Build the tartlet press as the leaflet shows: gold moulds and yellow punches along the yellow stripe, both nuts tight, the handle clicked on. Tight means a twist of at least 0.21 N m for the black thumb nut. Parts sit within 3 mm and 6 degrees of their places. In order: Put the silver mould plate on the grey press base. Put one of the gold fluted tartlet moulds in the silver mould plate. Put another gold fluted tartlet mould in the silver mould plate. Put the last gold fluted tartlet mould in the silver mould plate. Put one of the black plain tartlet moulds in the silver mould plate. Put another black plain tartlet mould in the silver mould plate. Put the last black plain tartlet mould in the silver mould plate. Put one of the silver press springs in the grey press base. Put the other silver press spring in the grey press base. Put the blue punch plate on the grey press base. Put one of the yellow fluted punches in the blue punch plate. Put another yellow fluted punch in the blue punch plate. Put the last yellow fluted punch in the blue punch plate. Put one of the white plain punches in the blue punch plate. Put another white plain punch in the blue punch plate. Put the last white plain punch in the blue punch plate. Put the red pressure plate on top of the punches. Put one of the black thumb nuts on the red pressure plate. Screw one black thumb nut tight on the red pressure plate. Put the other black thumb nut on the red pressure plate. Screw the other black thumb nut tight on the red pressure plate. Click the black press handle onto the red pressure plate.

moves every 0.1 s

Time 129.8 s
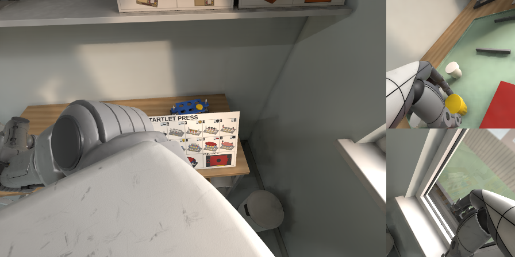C553 R637527245500600500585500553104t509490633i525612635m507613635r489613631e626517155 L337684356500600500459500409023t514478634i517426635m507453579r489457571e387598290 E558553

L501486500500501500500t501485497i501513497m500500496
L505472501500502500500t501485497i501511497r500500497
L517464506500505500500t501484497i501513497m500500497r500500497
L531463510500509500500t501485497i502513497m500500497r500500497
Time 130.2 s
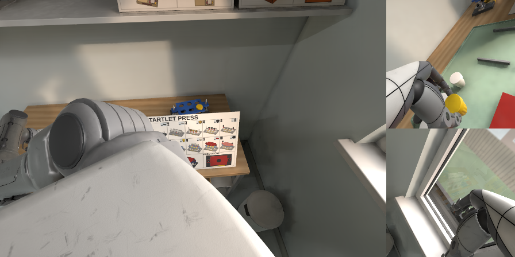C553 R637527245500600500585500553104t509490633i525612635m507613635r489613631e627517155 L340675357499600500455499411021t514477634i516426635m507453575r489457567e385595281 E558553

L542470515500513500500t501485497m500500497r500500497
L549481518500515499500t501485497i502514497m500500497r500499497e503504492
L552489521500515499500t501485497m500500497r500499497e506511500
L552494522500515499500t501485497m500500497r500499497
